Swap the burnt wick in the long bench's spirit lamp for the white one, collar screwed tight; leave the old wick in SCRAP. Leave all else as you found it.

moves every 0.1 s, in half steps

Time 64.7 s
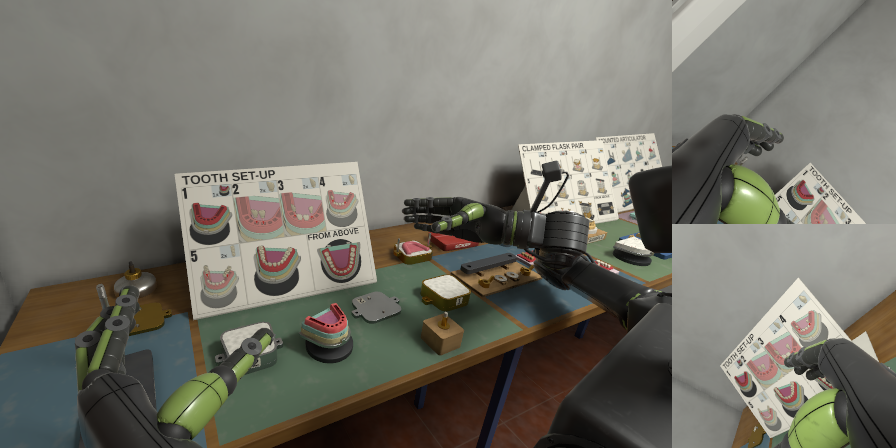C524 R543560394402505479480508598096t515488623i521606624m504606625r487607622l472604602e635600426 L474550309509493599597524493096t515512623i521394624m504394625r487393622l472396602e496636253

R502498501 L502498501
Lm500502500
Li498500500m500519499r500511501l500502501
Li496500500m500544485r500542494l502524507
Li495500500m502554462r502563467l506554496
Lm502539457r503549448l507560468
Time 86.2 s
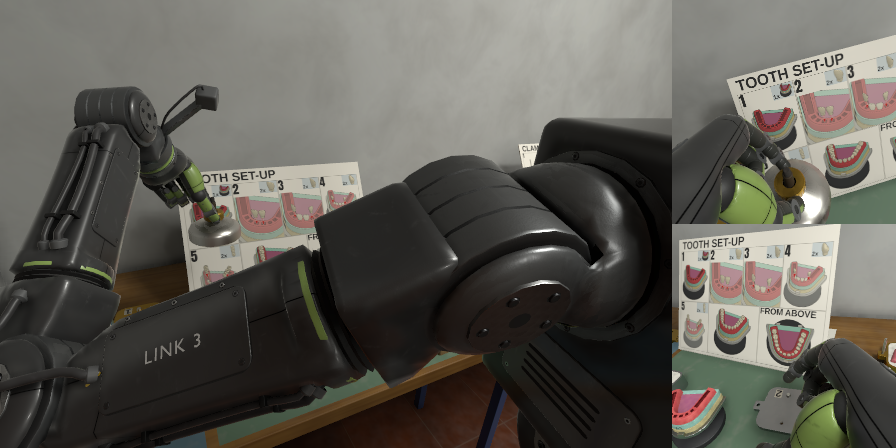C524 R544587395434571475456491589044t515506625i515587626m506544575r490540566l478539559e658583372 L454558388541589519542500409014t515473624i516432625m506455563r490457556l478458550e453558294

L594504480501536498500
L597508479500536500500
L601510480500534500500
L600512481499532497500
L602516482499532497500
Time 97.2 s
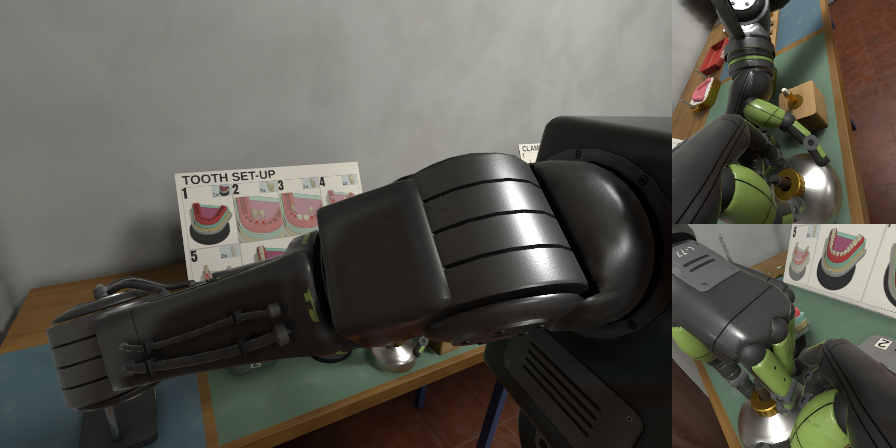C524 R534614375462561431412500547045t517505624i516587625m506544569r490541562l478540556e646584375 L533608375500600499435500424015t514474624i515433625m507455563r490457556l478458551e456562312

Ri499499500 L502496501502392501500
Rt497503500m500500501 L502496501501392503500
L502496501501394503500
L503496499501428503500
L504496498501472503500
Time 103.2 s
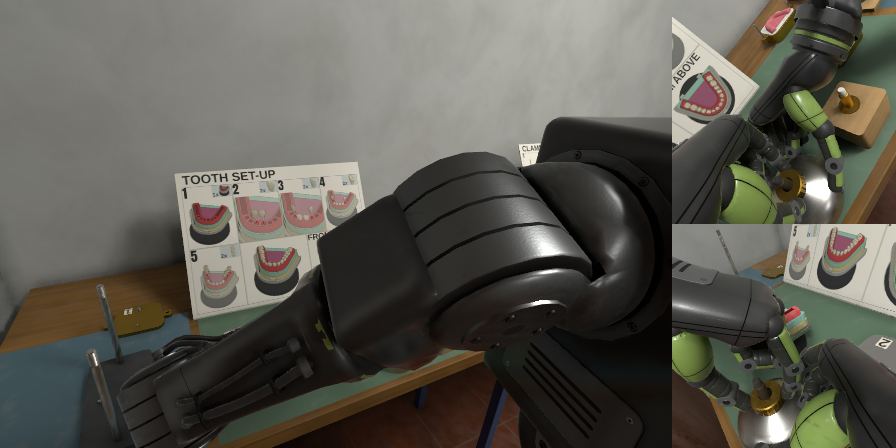C524 R534614375463561430412500547046t517505624i516588625m506544572r490540563l479540557e646584375 L533608375501600500498500400015t515475624i515434626m507456563r490458557l478459551e467578312

L503496499501426503500
L504496498501470503500
hold
L503496499499500502500
hold
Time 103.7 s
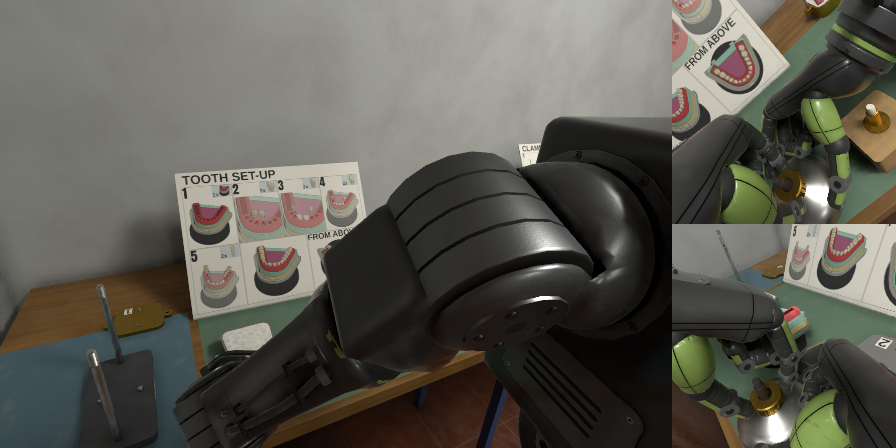C524 R534614375463561430412500547046t517505624i516588625m506544572r490540563l479540557e646584375 L533608375500600500531500405015t515475624i515434626m507456563r490458557l478459551e477586316

Lt503485496i502515495r500499499
Rt497502500i499499500 Lt502494499i501506499
L501496498500502500500t500501500i500499500r500501500
L501496498500512500500t500503500i500497500r500501500
L503496499500524500500t500504500i500496500
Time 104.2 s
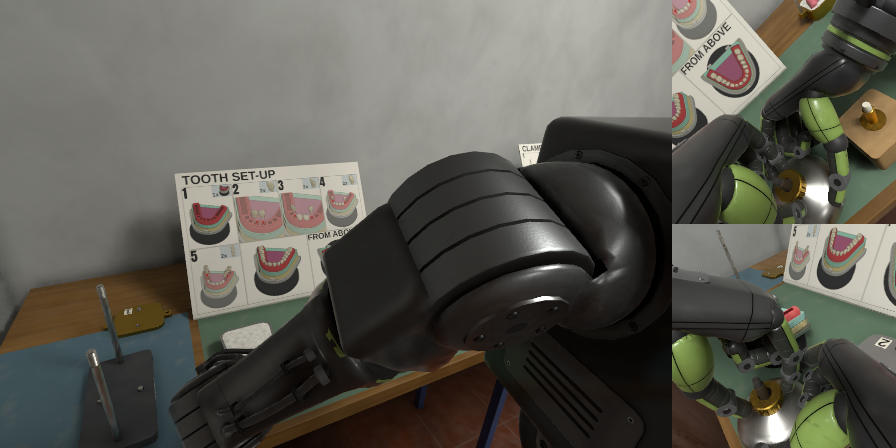C524 R534614375463561431412500547046t518505624i516589625m506544572r490540563l479540557e646584375 L533608375500600500524500403019t515477624i515431626m507456563r490458556l478459551e476586316

L501498498500548500500t500507500i500492500m500501504r500501502l500500502
L499500497500572500500t500504500i500494500m500500506r500501506l500501503
L500500496500592500500m499500506l501502504
L500500496498604499500t500499500m499500506l501501505
L502500497499606497500i501499500m500501505r500500502l500500503
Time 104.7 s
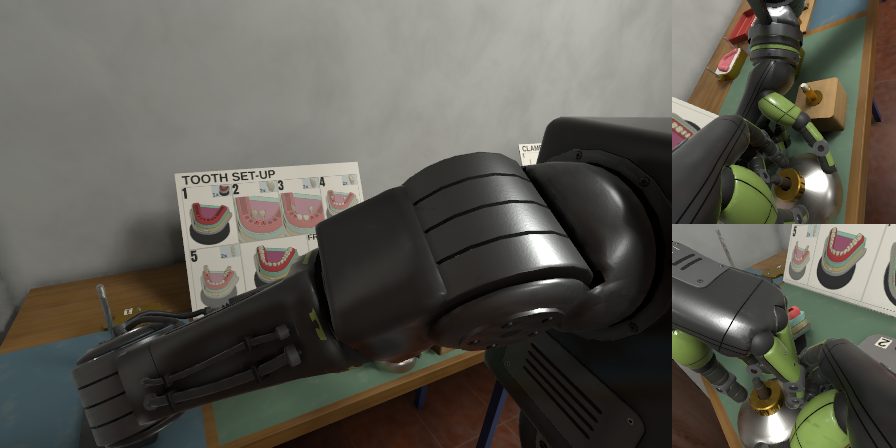C524 R534615375462561431412500547046t518505624i516589625m506544572r490540563l479540557e646584375 L533608374499600499449499414026t514482624i515425626m506456571r490459562l479460557e460569311

L501500498499602497500m500500502r500500502l500500503e457414524
L500498500499596497500m500500502r500500502e468416544
L497496501501592498500r500500502
Rr500500501l500500501 L498498499501590498500r500500502l501500501
L501500498499598497500
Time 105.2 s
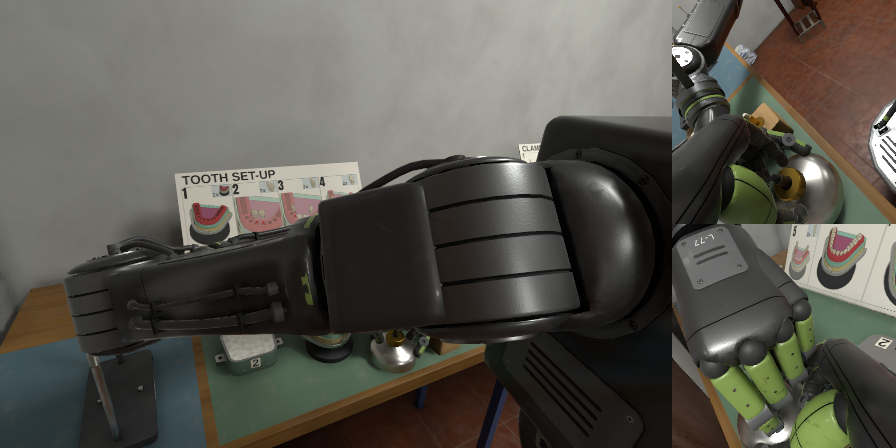C524 R534615375463561430412500547046t518505624i516589625m506544572r490540564l478540558e646584375 L533608374499600500401499487025t515481624i516425626m506457574r490459566l479461559e454554321

L501498498498606499500
L501498498498610499500e541506586
L503500499498612499500
L502498501500612500500e558496593
L501498498501612503500e559486587
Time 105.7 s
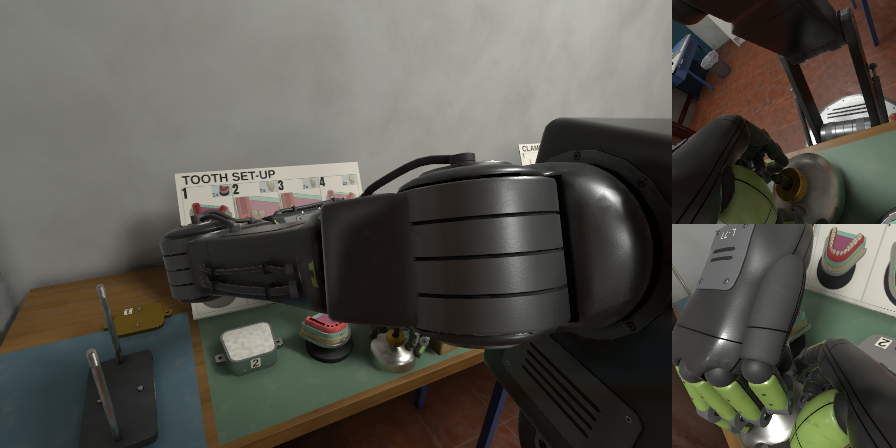C524 R534615375463561430412500547046t518505624i516589625m506544572r490540564l478540558e646584375 L533608375501600500430501572025t515481624i516425626m506457574r490459566l479461559e466555343

L499498497501612503500
L498500499499600502500e558480568
L498500499499560502500
hold
Rt496502500
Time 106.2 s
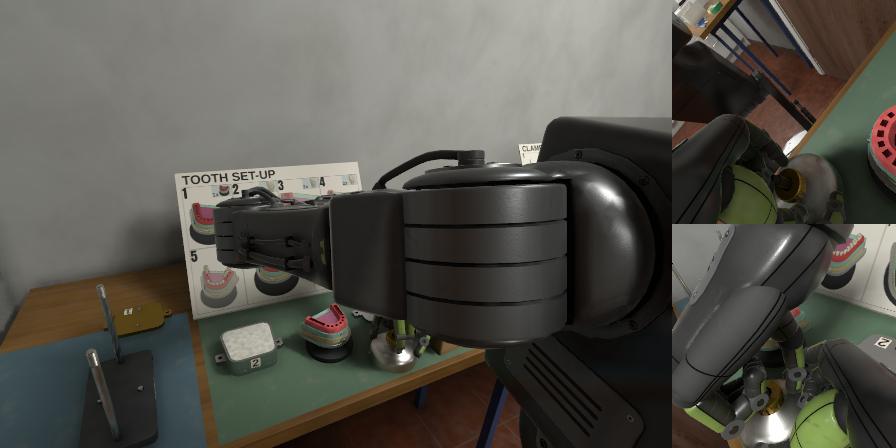C524 R534615375462561431412500547046t518505624i516589625m506544572r490540564l478540558e646584375 L533608374501600500492500600025t515481624i516425626m506457574r490459566l479461559e476551356

Rt496503500i499497501r500500499l501500499
Rm500500499
Rt495504500i499496500 Lt500498500i499502500
Rt495508500i500492500m500500498r500501498l500500498 Lt500495500i499506500
Rm500500497 L501498498t501495500
Rr500501498 Lt500495500i500507500
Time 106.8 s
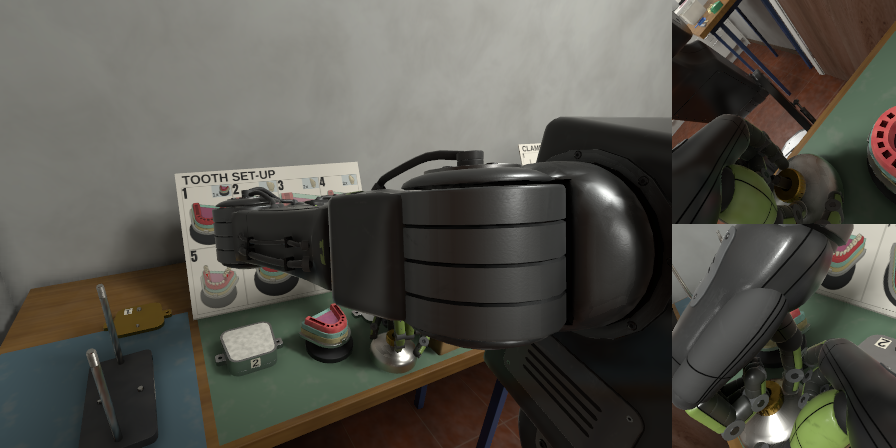C524 R534614375462561431412500547046t518505624i516588625m506544570r490541562l479540556e646584375 L533608374500600500491500600021t515478624i515428626m506457574r490459566l479461559e476551356

Rt494508500m500500498r500500498l500501499 Lt500496500i500507500
Rm500500498r500500498l500501498 L501498498500498500500t500501500i500507500
Rr500501498 L501498498500496500500t501495499i501507498
Rm500501498r500501498l500500498 L501500498500490500500t501488497i502512496m500500497r500500497l500500498
Rt495507500 L501498498502480501500t502481495i503517494
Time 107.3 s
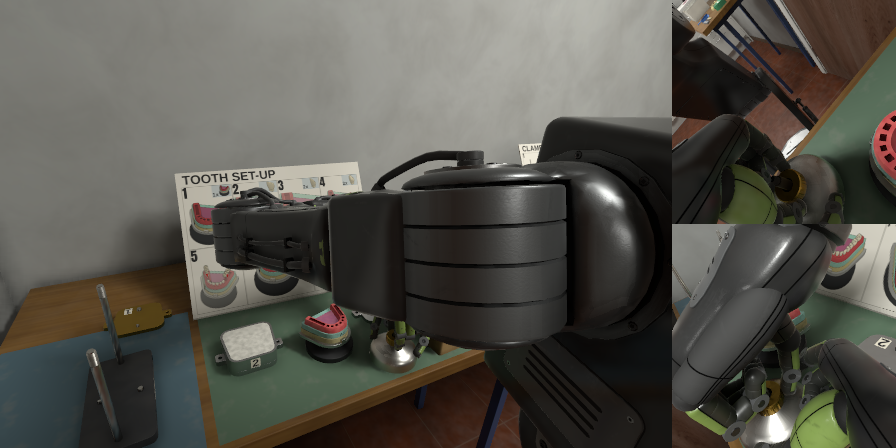C524 R534614375462561431412500547045t517505624i517588625m506544566r490542559l478541554e646584375 L533608374500600500488500599016t515476624i515433626m506457574r490459565l479461559e476551355

Ri499494500 L501498498500460500500m500500497r500500497l501500497
Rt494506500 L501498498500434500500t501482495i502517495m500500497r500500497
Rt495506500 L501498498500412500500m500500497l501500498e452500447
L501498498500398500500m500500497r500500497l500500498
L501496498500392500500
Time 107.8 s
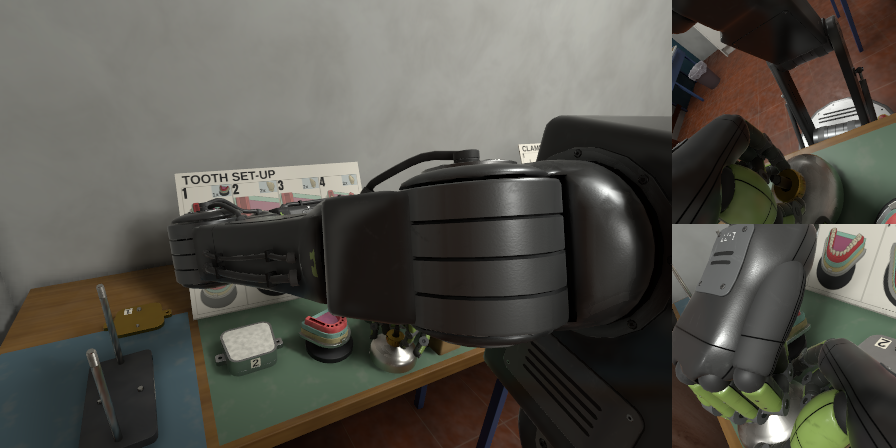C524 R534614375462561431412500547046t517505624i516588625m506545566r490542558l478540553e646584375 L533608374500600500429500570015t515475624i515433625m506457568r490460561l479461555e465552343

Rl501500501 L501498498500390500500m500500497r500499497l500500498
L502498501502392501500
L502496501502398501500t502483496m500500497r500499498l500499498e459484426
Rt495506500i500495500m500499501r499500501 L500496500501404498500
L501498498501408498500e485508441
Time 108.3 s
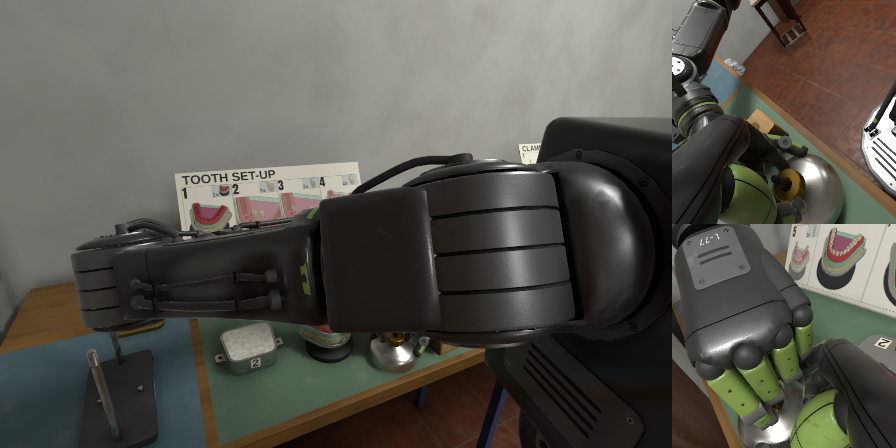C524 R534614375462561431412500547046t517505624i516588625m506544566r490542559l479540554e646584375 L533608374500600499402500479015t515475624i515433626m506456564r490459557l479460552e454550323

L503498499502410501500m500499499r500499499l500499499e499540442
Rt495505500 L503496499501410503500e516572444
L503496499501406503500e529584457
Ri499496501m500500501 L502498501502400501500m500499499r499499499l500499499
Rl500500501 L502496501502394501500
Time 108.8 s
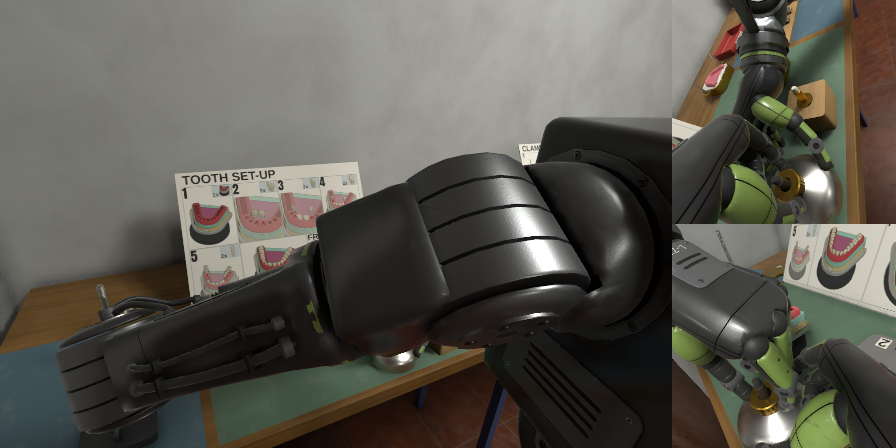C524 R534614375463561430412500547046t517505624i517588625m506544567r490542559l479540554e646584375 L533608374500600499445500416015t515474624i515433626m506455563r490458557l478459551e458567310

Ri499495500r500499501 L502496501501390503500
Rt495508500i500492500 L501496503501388503500
L500496500501416503500
Rm500500501 L501496498501462503500
L501496498498490503500
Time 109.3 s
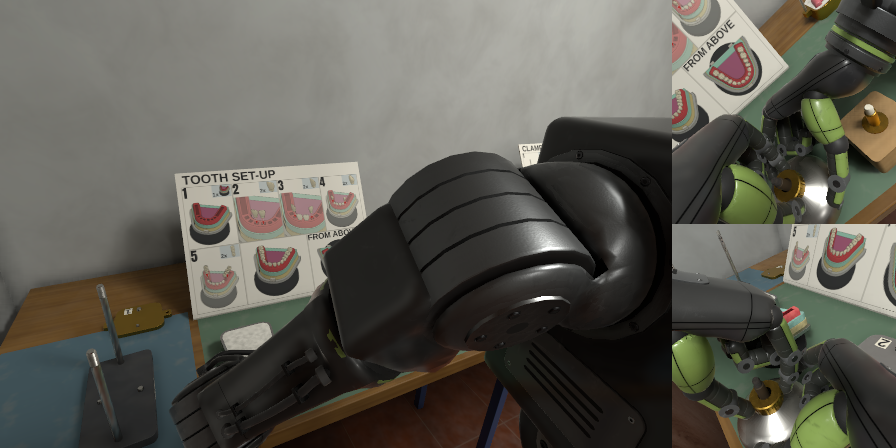C524 R534614375462561430412500547045t517506624i517588626m506544568r490541560l478540555e646584375 L533608375501600501530501405016t515475624i515433626m506455562r490457556l478458551e477586316

hold
hold
Rm500500499
L501496498500502500500t501492498i501508498
L501496498500504500500t500501500i500499500
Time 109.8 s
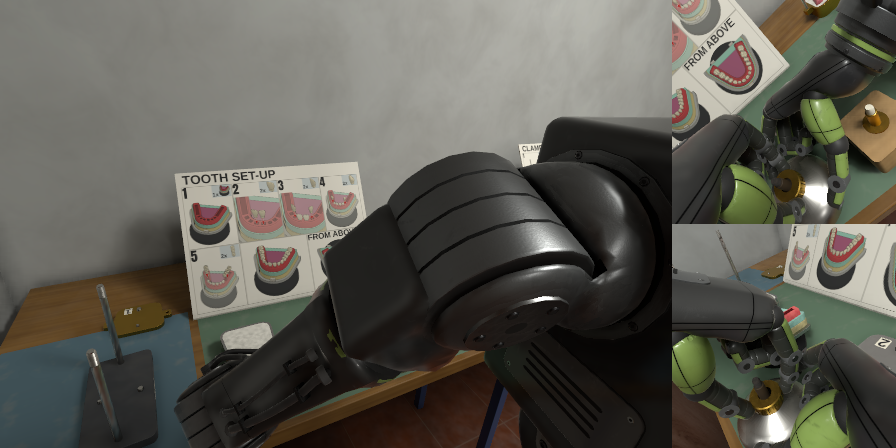C524 R534614375463561430412500547045t517506625i517588626m506544568r490541560l478540555e646584375 L533608375500600500530500405016t515475624i515433626m506455562r490457556l478458551e477586316

Rr500500499 L501496498500514500500t500502500i500498500
L501496498500528500500t500504500i500496500
L501498498500552500500t500507500i500493500m500501503r500501502l500501502
Rl501500499 L501500498500576500500t500505500m500502507r500501504l500501503
L500500496500596500500t500502500i500497500m500502507r501503505l500501503
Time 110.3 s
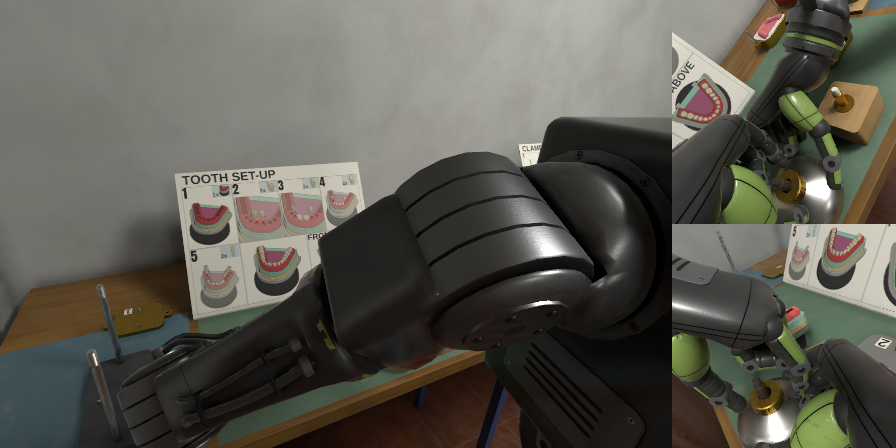C524 R534614375462561431412500547045t517506625i517588626m506544567r490541560l479540554e646584375 L533608375499600500483499402026t515482624i515426626m506457568r490458559l478459553e467578313

L500500496499606497500t500499500m500500507r500501506l501502505
L502500497499606497500m500500505r500500504l501501503e445412503
L501498498499602497500r500500504l500500503e458412529
L500498500499596497500r500500502l500500502e475422548
L499496502499590497500r500500502
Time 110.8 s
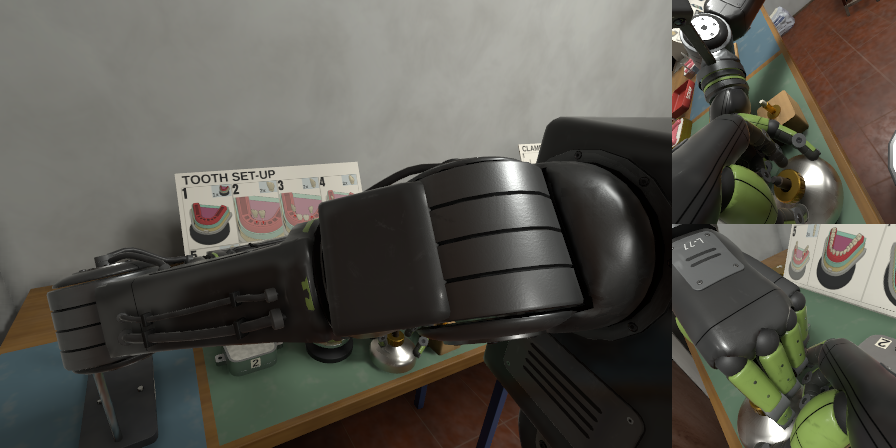C524 R534614375463561430412500547045t517506625i517588626m506544567r490541559l479540554e646584375 L533608375499600500409499457025t515481625i515425626m506457574r490459565l478460558e454555317

L498498499499590497500r500500501
L501500498499598497500l501500501
L501500498501608498500
L503498499500610500500
L503498499499612502500l500501501e552504590
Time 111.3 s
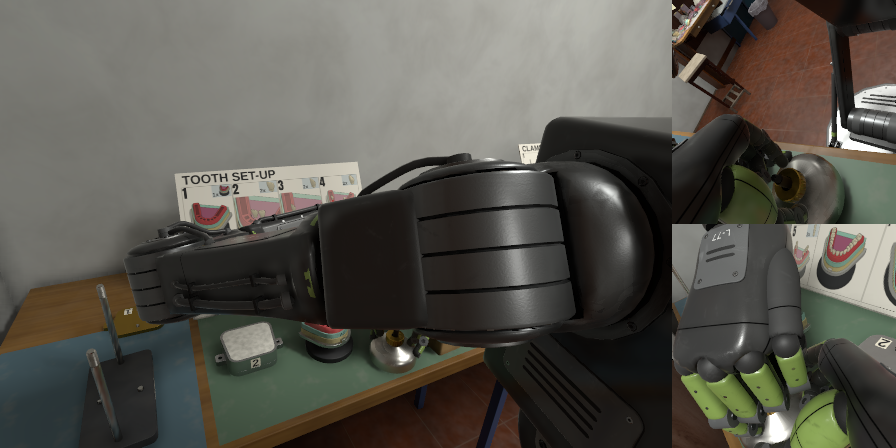C524 R534614375463561430412500547045t517506625i517588626m506544567r490541559l479540554e646584376 L533608374500600501409500541025t515481625i515425626m506457574r490460566l479460559e461555334

L501498498499612502500m500500501e558490593
L501498498499612502500
L501500498499610502500e564486578
L500500500499592502500e550478561
L498498499499550502500
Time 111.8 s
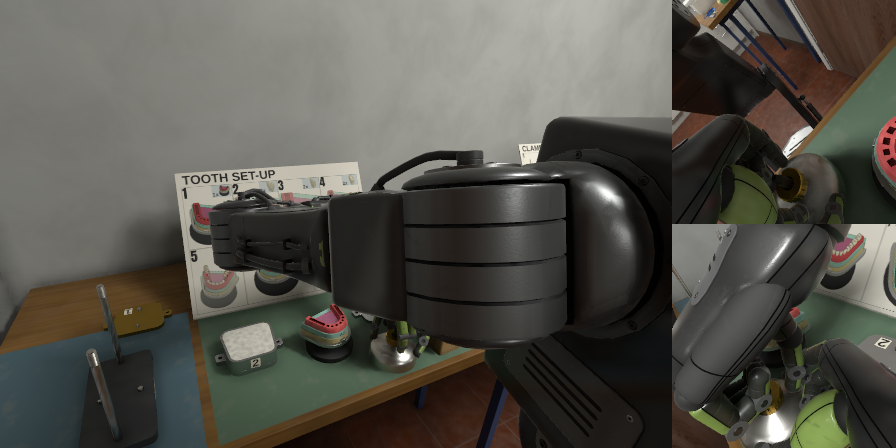C524 R534614375463561430412500547045t517506625i517588626m506544567r490541559l479540554e646584375 L533608374501600500485500599025t515481625i515425626m506457574r490460566l478461560e476552355

hold
hold
L501500498502500501500
hold
hold
Lt500495500i500506500
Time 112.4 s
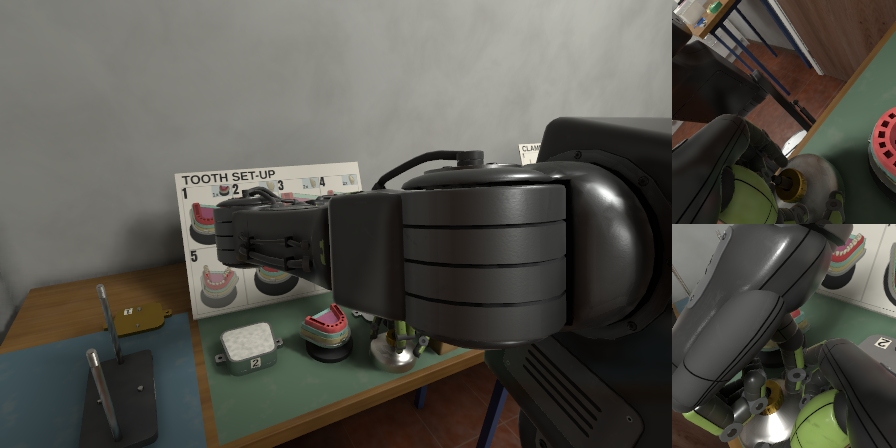C524 R534614375462561430412500547045t517506625i517588626m506544567r490541559l479540554e646584375 L533608374500600500492500600025t515481625i515425626m506457574r490460566l478461560e477551356

hold
L500498500500498500500t500495500i500507500
Lt500495500i500507500
L499498497500498500500i500507500
L499498497500494500500t500498499i501505499
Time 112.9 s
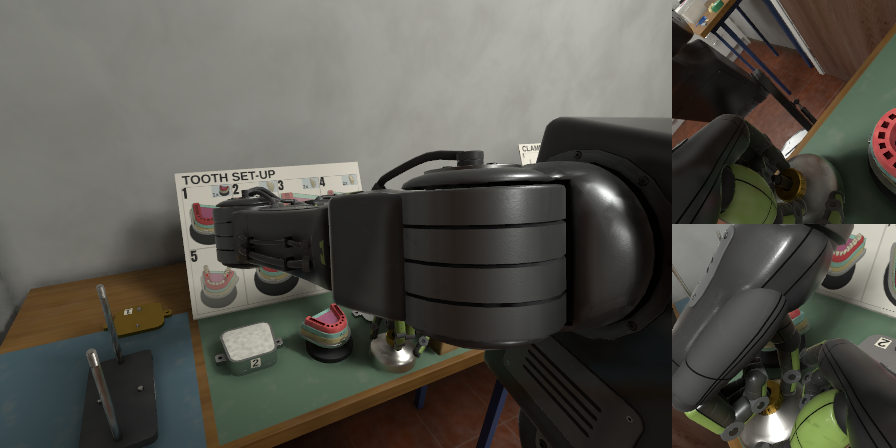C524 R534614375462561430412500547045t517506625i517588626m506544567r490541559l479540554e646584375 L533608374500600500491500600016t515476625i515432626m507457574r490460566l478461560e476551356

L501498498500486500500t501491498i502510497m500499498r500500498l500499498
L500498500500474500500t502484496i503516495m500500497r500500497l501500497
L500498500500450500500t502481495i502518494m500500497r500500497l501499497
L501498498500426500500i502518494m500500497r500500497l501499497e459500458
L501498498502406501500m500500497r500500497
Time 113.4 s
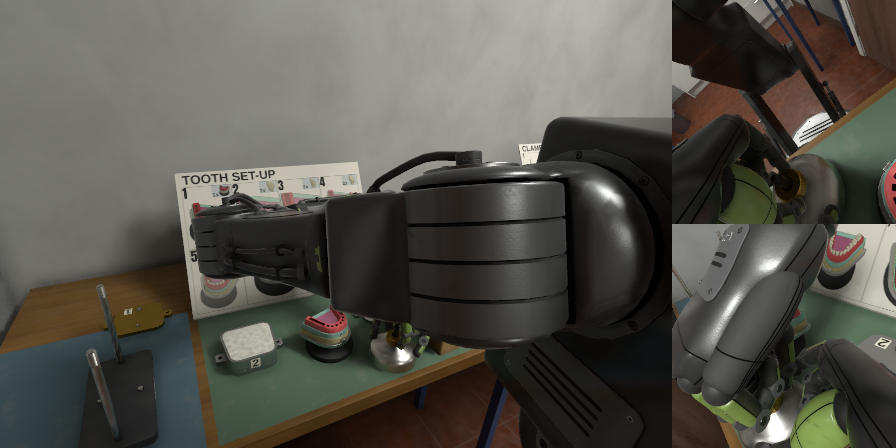C524 R534614375462561430412500547045t517506625i517588626m506544567r490541559l479540554e646584375 L533608374500600500461500592014t515475624i515434626m507457571r490460563l479460557e470552350

L501498498502396501500m500500497r500500497l500500498
L501496498500390500500m500500497r500500497l500500498
L501496498500390500500e446490416
L501498498501394498500m500500497r500499497l500499498
L501498498501398498500
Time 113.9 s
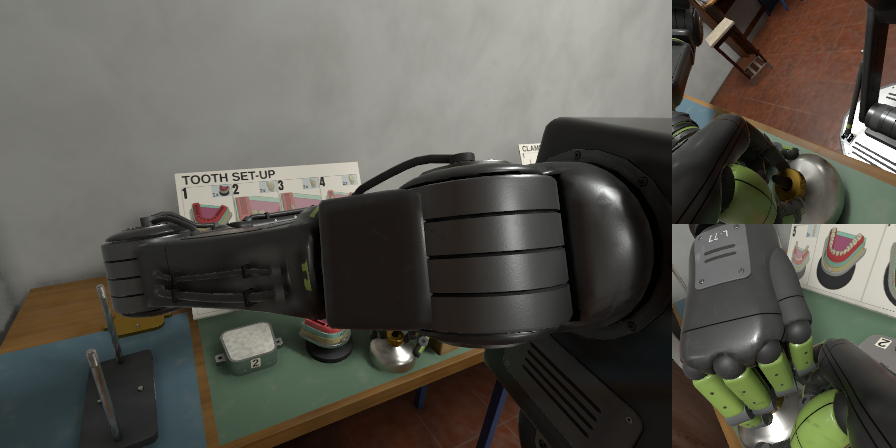C524 R534614375462561430412500547045t517506625i517588626m506544567r490541559l479540554e646584375 L533608375500600500400500508015t514475624i515434625m507456566r490459558l479459553e456551329

L501496498500404500500t503482495m500500497l500499498
L504496498502410501500e490522441
L504498498502412501500m500499498r499499499e504556440
L504496498502408501500e522578446
L504496498502404501500e534582464
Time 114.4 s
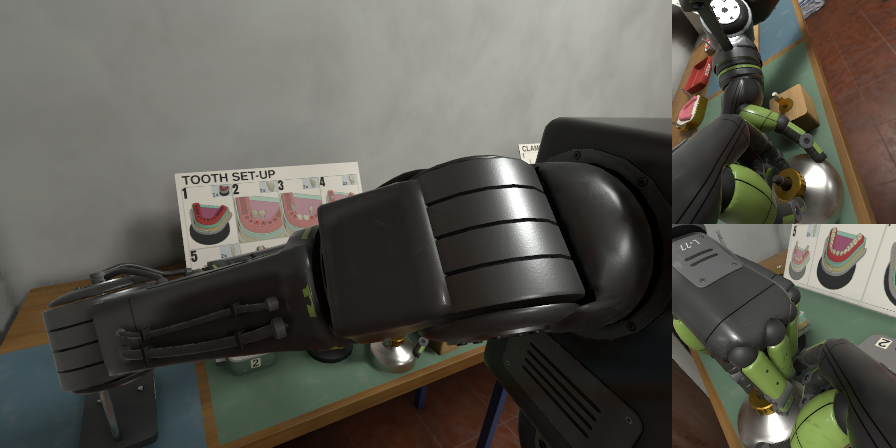C524 R534614375463561430412500547045t517506625i517588626m506544567r490541559l479540554e646584375 L533608375500600499430499429015t515474624i515434625m507455563r490458556l478458551e455560313

L503496499502398501500
L504496500502392501500
L503496502502388501500
L503494502502396501500
L504494500501434503500
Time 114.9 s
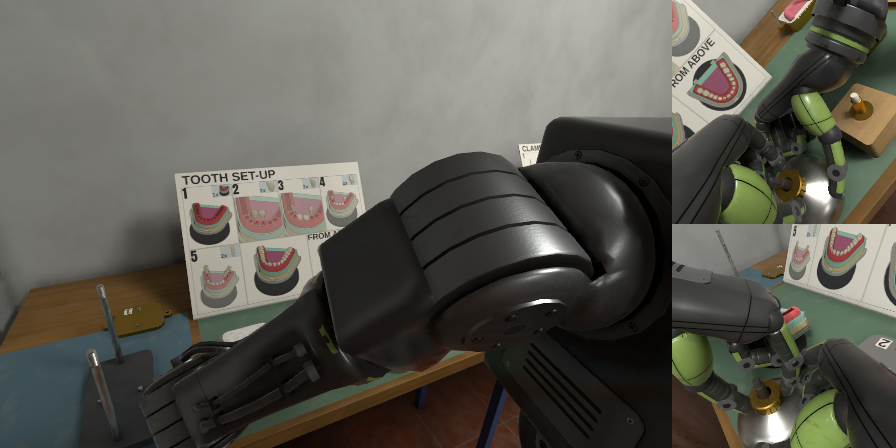C524 R534614375463561430412500547045t517506625i517588626m506544567r490541559l479540554e646584376 L533608375501600500520500402015t515475624i515434625m507455563r490458556l478458551e473584315

L505494499501476503500
hold
L501496498500500500500
hold
hold
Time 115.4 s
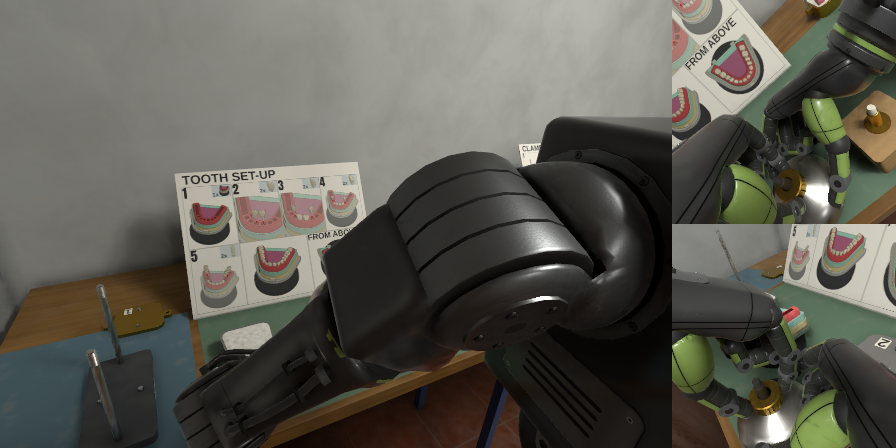C524 R534614375463561430412500547045t517505624i517588626m506544567r490541559l479540554e646584376 L533608375500600500531500405015t515475624i515434625m507455563r490458556l478458551e477586316

Lt502486497i502514497r500499500
L503496499500504500500t501495499i501505499
L503496499500514500500t500501500i500499500r500501500
L503496499500528500500t500503500i500497500r500501500
L501496498500554500500t500505500i500495500e443452483
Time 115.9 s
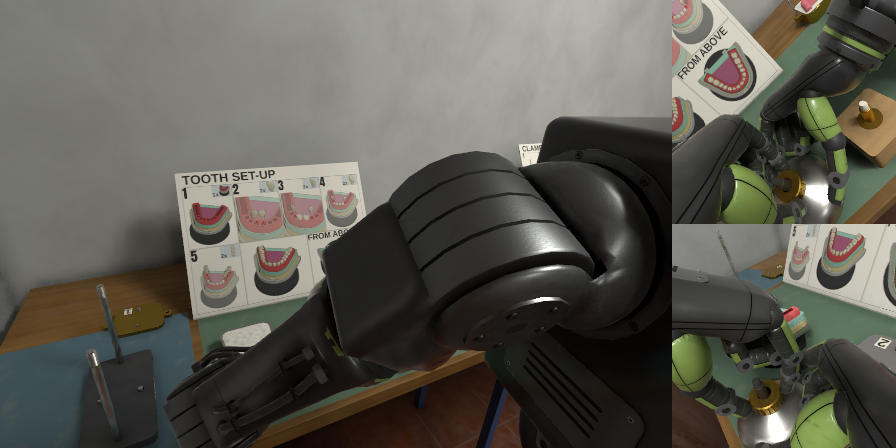C524 R534614375463561431412500547045t517505624i517588626m506544567r490541559l479540554e646584376 L533608375500600500520500402018t515477624i515431626m507455563r490459556l478458551e474584315

L499498497500578500500t500507500i500493500m500501505r500500503l500500503
L500500496500594500500t500504500m500502507r500501504l500501503
L500500496498604499500t500501500i500498500m500502507r500501507l501502506
L500500496498606499500m499500506
L499498497499602497500m499499504r500500504l500500503e461416524
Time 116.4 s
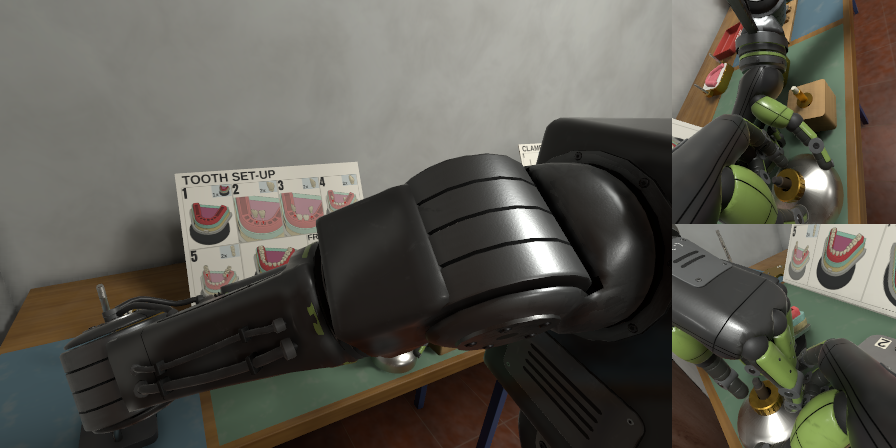C524 R534614375463561431412500547045t517505624i517588626m506544567r490541559l479540554e646584376 L533608374498600499437499422025t515482624i515425626m507458571r490460563l479461557e457564312

L500498500500598496500m500499503r500500502l500500502e471414546
L496498502500592496500r500500502e488438553
L497500501501592498500
L501500498500598500500
L501498498498606499500
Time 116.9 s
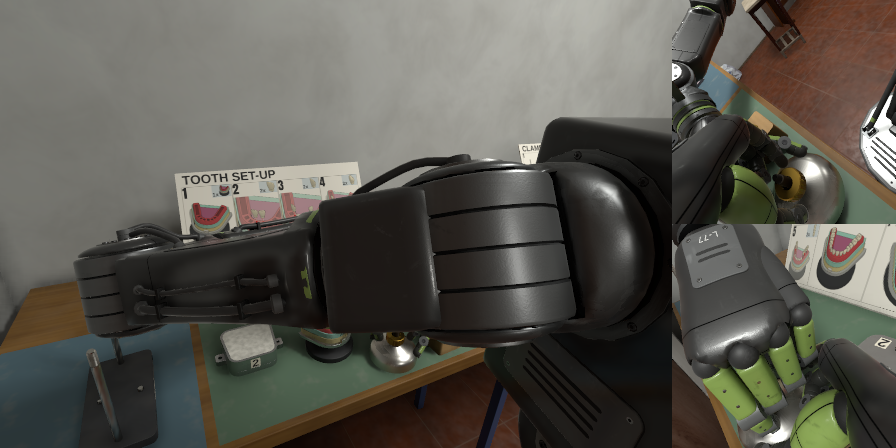C524 R534614375463561430412500547045t517505624i517588626m506544567r490541559l479540554e646584376 L533608375500600501400500502026t515481624i515425626m507457574r490460566l478461559e456552326

L501498498498608499500
L501500498500608500500
L501500498499610502500
L501498498499610502500e563494584
L499498497499610502500
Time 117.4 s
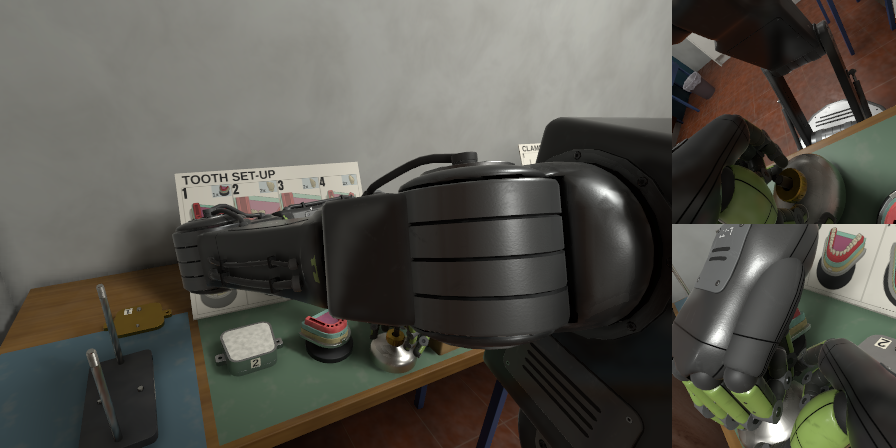C524 R534614375463561430412500547045t517505624i517588626m506544567r490541559l479540554e646584376 L533607374501600500451500587026t515481624i515425626m507457574r490460566l478461559e470554348

L498498499501594503500e551482559
L498500499501552503500
hold
L499500497
hold
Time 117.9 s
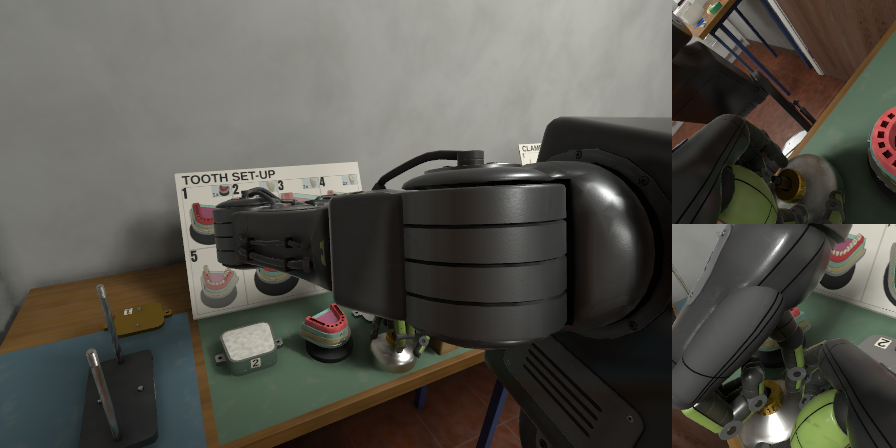C524 R534614375463561430412500547045t517505624i517588626m506544567r490541559l479540554e646584376 L533607374500600500492500600026t515481624i515425626m507457574r490460566l478461559e476551356

Lt500495500i500507500
hold
L501498498500498500500t500495500i500507500
Lt500496500i500507500
L499498497500498500500t500499500i500502499
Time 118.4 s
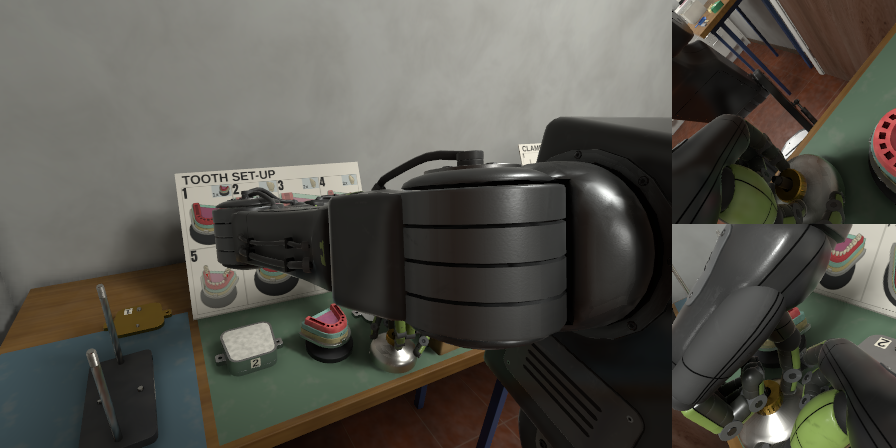C524 R534614375462561431412500547045t517505625i517588626m506544567r490541559l479540554e646584375 L533607374500600500491500600018t515477624i515432626m507457574r490460566l478461559e476551356

L499500497500496500500t500495499i501508498r500500499
L500500500500492500500t501488497i502513496m500500497r500500497l501500498
L500498500500484500500t502482495i503518494
L501498498500468500500m500500497r500500497l501500497
L501498498500442500500i503518495m500500497r500500497e468498470
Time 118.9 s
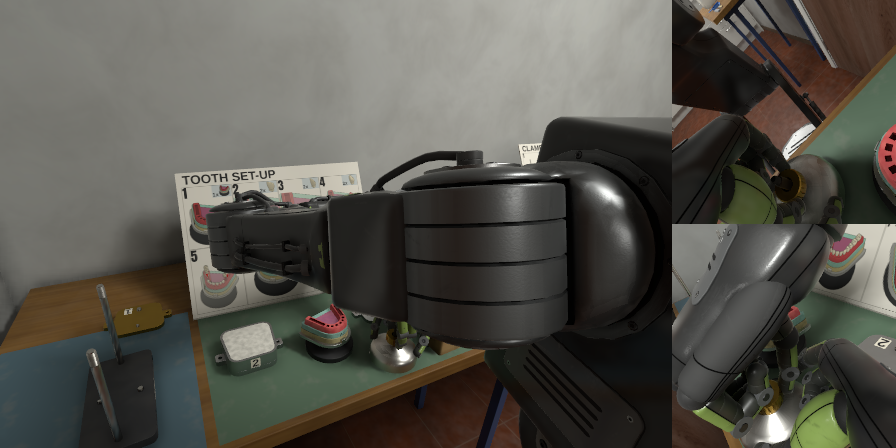C524 R534614375462561431412500547045t517505625i517588626m506544567r490541559l479540554e646584376 L533608374500600500477500597015t514475624i515434625m507456571r490460563l479461557e474552353

L500498500500420500500t502483496m500500497l500500498
L498498499502404501500m500500497r500500497l500500498
L499498497500392500500
L501498498500390500500t503484496i502519494m500500497r500499497l500499498
L501498498500390500500e448486417
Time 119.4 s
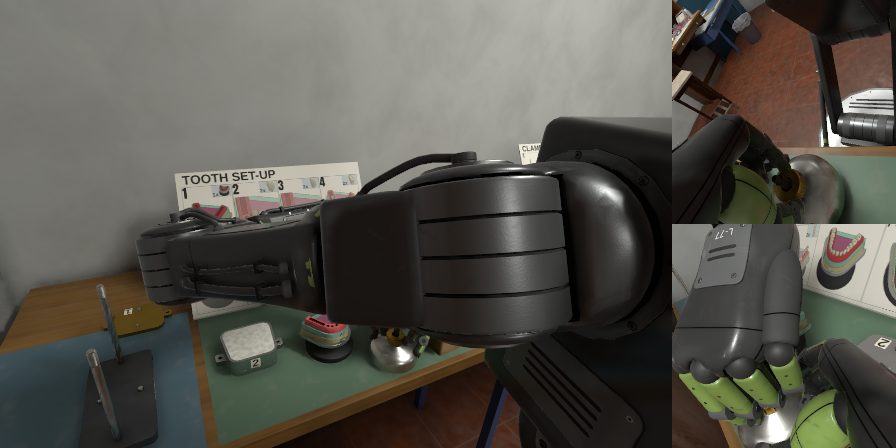C524 R534614375462561431412500547045t517505625i517588626m506544567r490541559l479540554e646584375 L533608374500600500414500551015t514475624i516434626m507456567r490460559l479460554e460552336

L501496498500394500500m500500497r500499498l500499498
L501496498500398500500
L501498498502404501500e481506436
L502498497502412501500m500499499r500499499l500499499e495534440
L502498497502412501500e509560440
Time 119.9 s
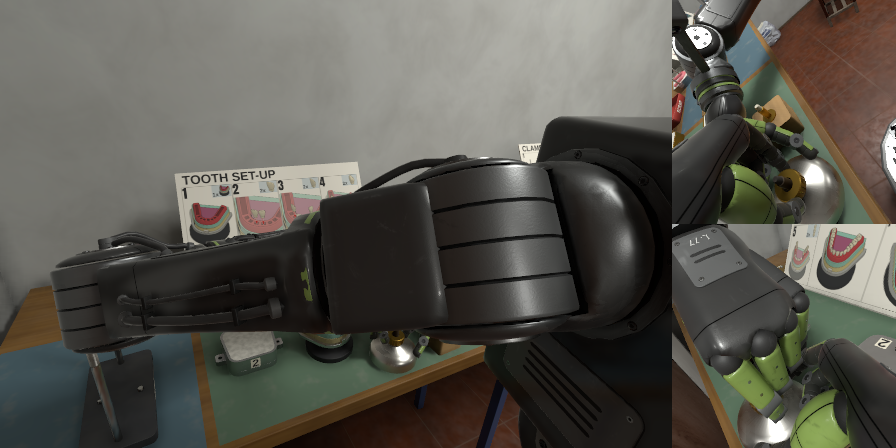C524 R534614375463561430412500547045t517505624i517588626m506544567r490541559l479540554e646584375 L533608375500600499412499452015t514475624i515434625m507456564r490459557l478459551e453553318

L502498497502408501500e524578449
L501496498502400501500r499499499
L503496499502394501500
L502496501502390501500
L502496501502388501500
